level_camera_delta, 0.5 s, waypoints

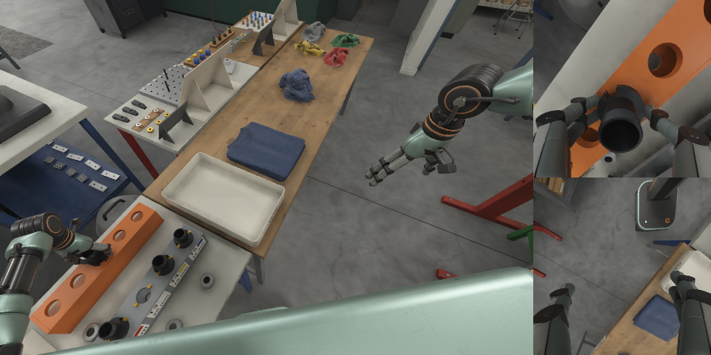R 336 454 326, 0 100 0, -99 0 -16, 126, tips 0 -75 146, 12 74 147, -12 74 147. L -570 762 212, -1 100 0, 98 1 22, 57, tips 0 37 146, 12 -37 147, -12 -37 147. Base. Camera 875, 0 82 57, 100 0 0

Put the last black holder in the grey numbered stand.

R499500501 L500481500500500500482t500462486i500531492m500531492 B500500500
